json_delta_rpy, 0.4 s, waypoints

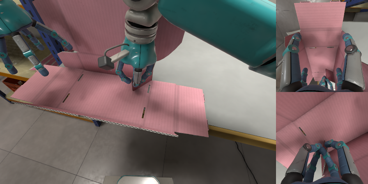R 396 14 843, 2 9 -100, 100 6 2, 0, tips 0 -10 123, 18 0 122, 0 -1 117, -8 0 126. L 427 262 891, 0 -17 -99, 84 53 -9, 126, tips 0 73 123, 73 0 123, 0 -72 123, -73 0 123. Base. Head 1 51. Camera 152 2 1094, 63 1 -78, 2 -100 0

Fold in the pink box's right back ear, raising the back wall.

{"right": {"position": {"x": 0.2, "y": -2.4, "z": -2.7}, "rotation": {"roll": -0.2, "pitch": 0.4, "yaw": -0.1}, "thumb": {"thumb_x": 0.0, "thumb_y": 4.1, "thumb_z": -1.9}, "index": {"index_x": -0.1, "index_y": 0.0, "index_z": -0.6}, "middle": {"middle_x": 0.0, "middle_y": 4.1, "middle_z": 2.9}, "ring": {"ring_x": 10.8, "ring_y": 0.0, "ring_z": -6.0}}, "left": {"position": {"x": -24.9, "y": -96.9, "z": -11.6}, "rotation": {"roll": 7.4, "pitch": 0.1, "yaw": 1.2}, "thumb": {"thumb_x": 0.0, "thumb_y": 0.0, "thumb_z": -0.3}, "index": {"index_x": -0.6, "index_y": 0.0, "index_z": -0.2}, "middle": {"middle_x": 0.0, "middle_y": 0.0, "middle_z": 0.1}, "ring": {"ring_x": -0.4, "ring_y": 0.0, "ring_z": -0.6}}, "base": {"forward": -0.5, "left": 0.0, "turn_left": 0.0}}
